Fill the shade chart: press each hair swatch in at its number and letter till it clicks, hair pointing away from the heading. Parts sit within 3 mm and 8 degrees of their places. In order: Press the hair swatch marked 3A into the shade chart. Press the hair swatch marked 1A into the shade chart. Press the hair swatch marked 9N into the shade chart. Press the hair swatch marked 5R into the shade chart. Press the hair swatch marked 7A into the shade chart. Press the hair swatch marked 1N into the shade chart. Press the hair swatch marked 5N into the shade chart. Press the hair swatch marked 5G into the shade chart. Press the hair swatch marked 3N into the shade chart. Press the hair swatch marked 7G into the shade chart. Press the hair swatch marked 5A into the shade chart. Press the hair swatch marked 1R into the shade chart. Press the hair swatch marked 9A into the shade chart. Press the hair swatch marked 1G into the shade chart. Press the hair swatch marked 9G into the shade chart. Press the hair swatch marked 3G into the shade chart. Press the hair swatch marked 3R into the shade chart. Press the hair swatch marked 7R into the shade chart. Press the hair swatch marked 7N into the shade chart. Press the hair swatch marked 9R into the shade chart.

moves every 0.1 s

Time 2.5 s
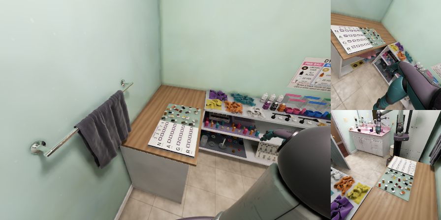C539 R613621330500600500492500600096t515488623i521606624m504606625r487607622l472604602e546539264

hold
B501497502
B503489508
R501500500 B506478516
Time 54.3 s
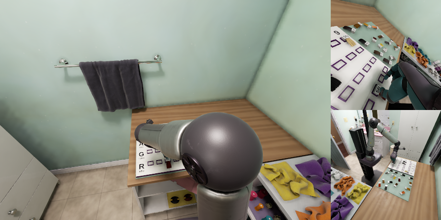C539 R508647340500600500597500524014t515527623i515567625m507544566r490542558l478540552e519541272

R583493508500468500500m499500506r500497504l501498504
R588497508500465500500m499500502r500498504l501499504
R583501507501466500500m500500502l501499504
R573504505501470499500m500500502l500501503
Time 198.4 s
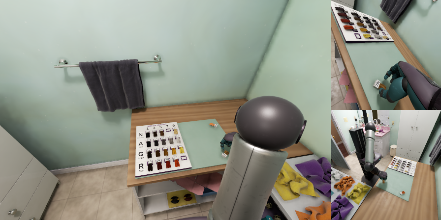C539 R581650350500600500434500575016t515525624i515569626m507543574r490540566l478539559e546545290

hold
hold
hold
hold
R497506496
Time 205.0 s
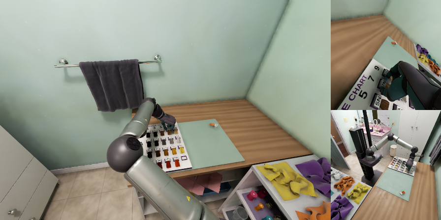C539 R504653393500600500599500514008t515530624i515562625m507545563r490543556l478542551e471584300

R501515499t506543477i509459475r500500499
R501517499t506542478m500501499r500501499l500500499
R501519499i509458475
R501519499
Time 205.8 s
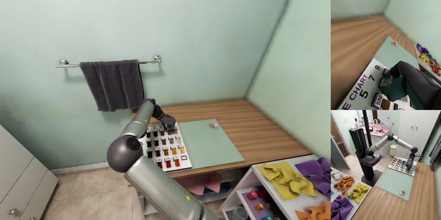C538 R504654394500600501599500514008t514531623i515562625m507545563r490543556l478542551e471584301

R501499499t500499500i500501500
R501495499t500498500i500504500
R501488499t500497500i500505500
R503480499500499500500i500504500
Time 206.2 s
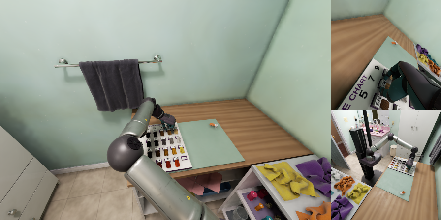C539 R504652393500600500599500514014t514527624i515566625m507545563r490543556l478542551e472583300

R511477500500497500500t500498500i500501500
R523479502500493500500t501498500i500501500m500499504r500499502l500499501
R543485505500487500500m499499506r500498506l501498505e513482499
R562489507500482500500i500501500r500499504l500498504
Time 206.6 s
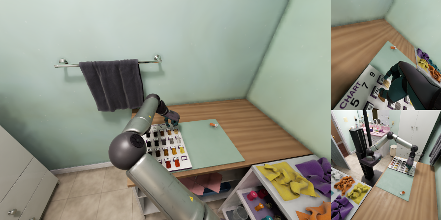C539 R510647394500600500598500520016t515526624i515568625m507544566r490542558l478541552e474579299

R575493509500478500500m499500506r500497504l501498504
R582495509501476500500t500499501m500501504r500498504l501498503
R584497510501475500500m500500502
R585499509501474500500m500500502l500500502
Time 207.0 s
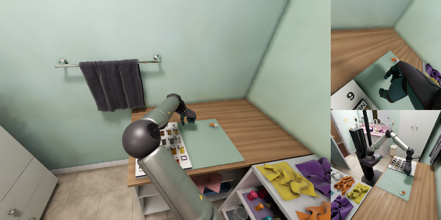C539 R536645398499600499589501546017t515524624i515569625m506545571r490539564l479538557e484570301

R586499510501474500500r500500502
R586499510501474500500m500500502
R586500510501474499500m500500502r500501501l500500501
R585500510501475499500r500501501l500500501
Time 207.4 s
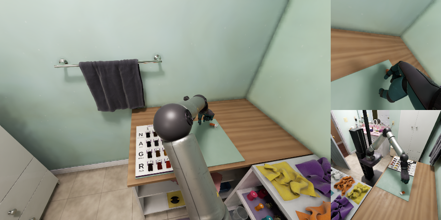C539 R559645401499600499575501566017t515524625i515569625m506544573r490540565l479539558e504560307

R577501509501477499500
R568502508501480500500
R554503506501484500500
R541504504502488500500
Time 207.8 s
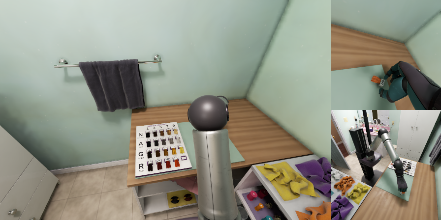C539 R580646404500600499558501581017t515524625i515569625m506544574r490540566l478539559e526557310

R527505502501492500500
R517506501501495500500
R509507501
R504509500
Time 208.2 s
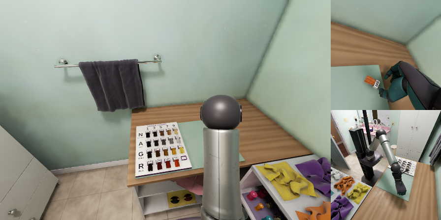C539 R587648404500600500552500585017t515524625i515569625m506544574r490540566l478539559e535557311

R501508500
R501506499
hold
hold
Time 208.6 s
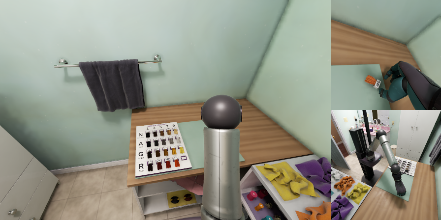C539 R588651405500600500552500585017t515524625i515569625m506544574r490540566l478539559e536557312

R500500499
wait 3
R496506501
R493511503
R493515503
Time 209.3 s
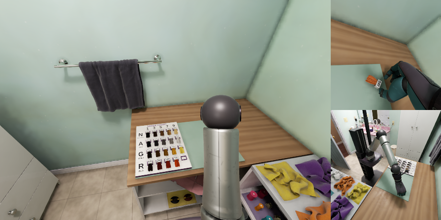C539 R587652405500600500552500585017t515524625i515569625m506544574r490540566l478539559e535558313

R495515502
R498511501
R499507500t500506500i500496500
hold
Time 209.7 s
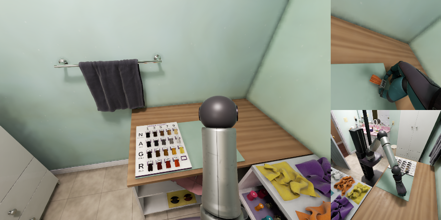C539 R586656406500600500552500585016t515525625i515568625m506544574r490540566l478539559e535560315

R500501499t500506500
R500501499t500505500i500496500
Rt500502499i500498499
Rt501508498i501493498m500499499r500500498l501501499
Rt501513495i501487496m500500497r500500497l501501497
Rt502515495i502486496
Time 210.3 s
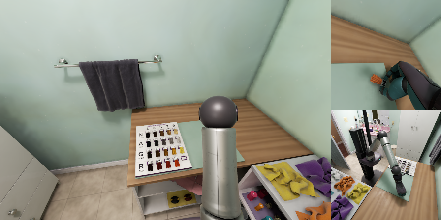C539 R586657406500600500552500585008t515531624i515564625m506544573r490540565l479539558e535560315

Rt501515495i502486496m500500497r500500497
R500497499m500500497r500500497l500500498
R500489499t501514496m500500497l500500498
R499478498500498500500m500500497r500500497l500500498
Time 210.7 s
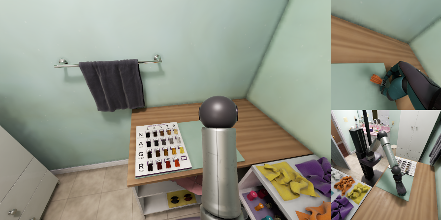C539 R586656406500600500552500585008t515531624i515564625m506544570r490540561l479540555e535560315

R493468492500492500500m500500497r500500497l500501498
R484464483500482500500
R469468467500467501500m500500497r500501497l500501498
R456474454500453501500e539465437
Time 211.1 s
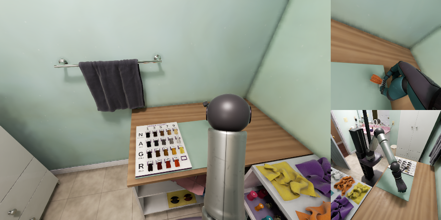C539 R583648403500600500543500590008t515531624i515564625m506544566r491540558l479541553e539553306

R445481444500443500500m500500497l500501498
R439487439501437500500m500501498r499501499
R436492437501434500500
R435495437501432501500
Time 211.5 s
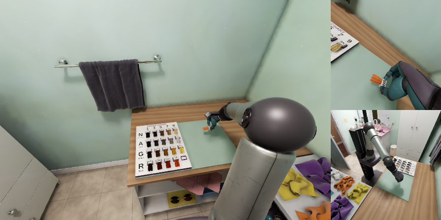C539 R565642384501600499478501598008t515531624i515564625m506545563r490542556l478542551e550544287

R435497436501432501500r500502499
R435499436501432501500
R436501435500432502500
R437502436500433502500
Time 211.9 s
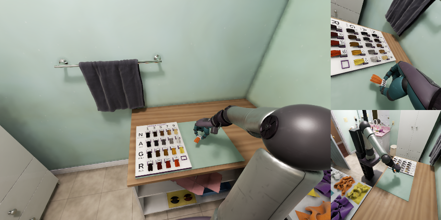C539 R547642368502600500425501566008t515531624i515564625m506545563r490543556l478542551e552542280

R443504441499439502500
R451506448499447501500
R461508459499458501500
R470510468499468501500
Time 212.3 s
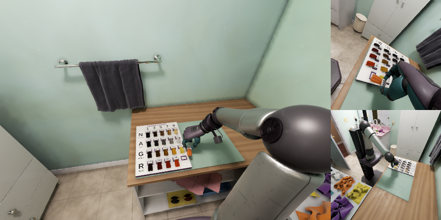C539 R529644349501600501400501504008t515531624i515564625m506545563r490543556l478542551e551542279

R480512478499478501500
R488512486499486501500
R494512492
R497511496
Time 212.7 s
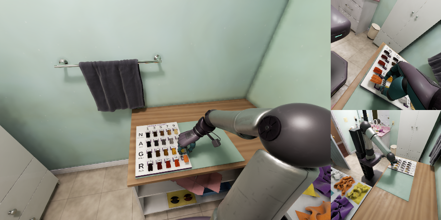C539 R524647343500600500401500484008t515531624i515564625m506545563r490543556l478542551e552543282

R499509498
R500506499
hold
hold
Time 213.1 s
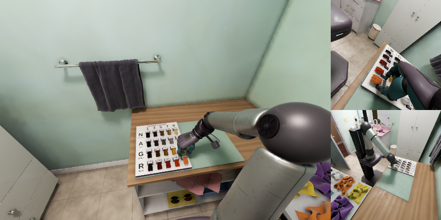C539 R523650343500600500401500483008t515531624i515564625m506545563r490543556l478542551e553543283

hold
R500500499
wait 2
R501502499501501500500
R501505499501502499500
R502508499
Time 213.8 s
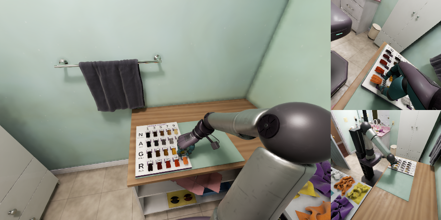C539 R523650343500600500401500484008t515531624i515564625m506545563r490543556l478542551e553544283

R501509499
R501508499
hold
hold
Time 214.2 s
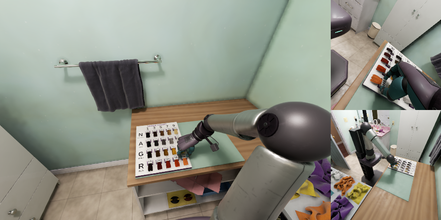C539 R524653343500600500401500485008t515531624i515564625m506545563r490543556l478542551e553544284

hold
R500504499t502518494i503481493r500500501
R500506499t504531487i506469486m500500501r500499501l500500501
R500509499t506541479i508461478
R500512499t506541478i508461478
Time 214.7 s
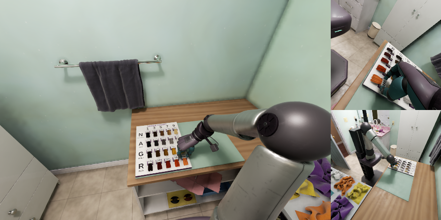C538 R523654343500600501401500485007t515532624i515563624m506545563r490543557l478542551e554544285

R500514499r500501499
R500516499t506541478m500500499l500500499
hold
hold
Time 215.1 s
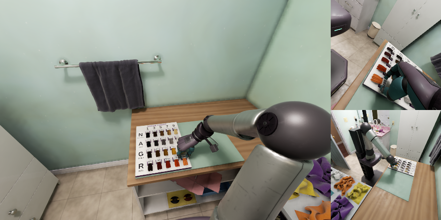C538 R523654344500600501401500485007t515533623i516564624m507545563r490543556l478542551e554545286

R500514499499500500500
hold
hold
R500507499t504531485i506469486
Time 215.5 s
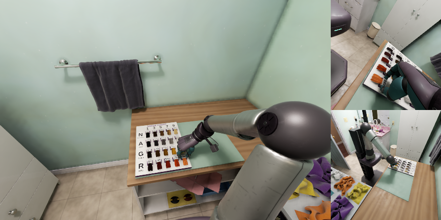C538 R523654344500600501401500485006t515533623i516564624m507545563r490543556l478542551e554545286

R500501499t501511497i502489497
R500498499t500499500i500501500
R500496499t500497500i500503500
R500489499i500503500
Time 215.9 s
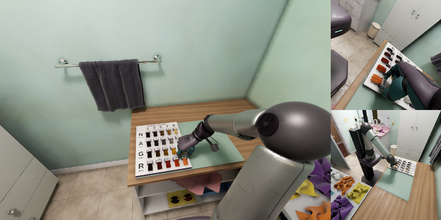C539 R524653343500600500401500485011t515530623i515566624m507545563r490543556l478542551e554544285

R501479500i500501500
R506467505t500490500i500508500m500499502r500499502l500499501
R514459513t500487501i500509501m500499506r500498504l501499504
R526453525m500500507r500496505l501499503
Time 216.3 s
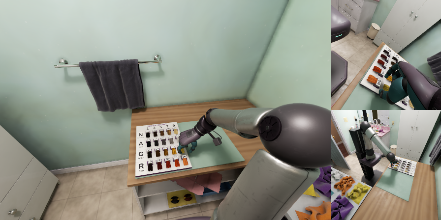C539 R526644345500600500401500485024t515520624i515574625m507544566r490542558l478541553e552543281

R537451535i500504501m500500506r500498506l501499505
R541455538m500500506r500500504
R540463536r500501503l500500503
R533473530r500500502l500500502
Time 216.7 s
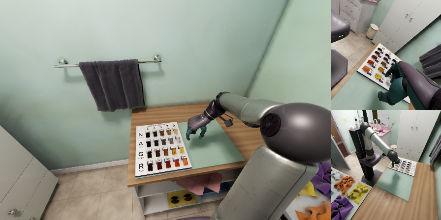C539 R537631357500600500401500485029t515516624i515577625m507544573r490541564l478540557e555544284

R525481523i500501500m500500501r500500502l500500502
R517488515
R511492509m500500501r500500502
hold
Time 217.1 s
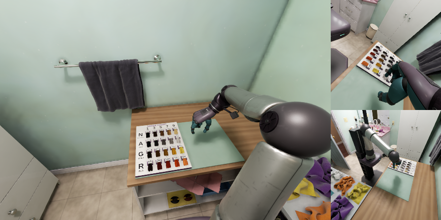C539 R542627362500600500401500485029t515516624i515577625m507544574r490541565l478540559e558546287

Rl501499501
hold
hold
hold
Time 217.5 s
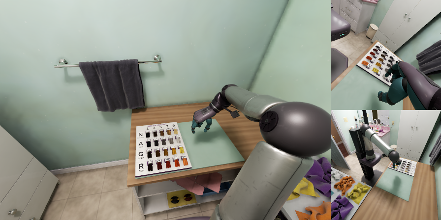C539 R543626362500600500401500485029t515516624i515578625m507544574r490540566l479539560e558547288

hold
hold
R499500499
hold
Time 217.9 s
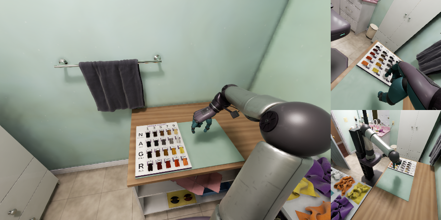C539 R543626362500600500401500485029t515516624i515578625m507544574r490540566l479539560e558547288

hold
hold
hold
hold
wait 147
done
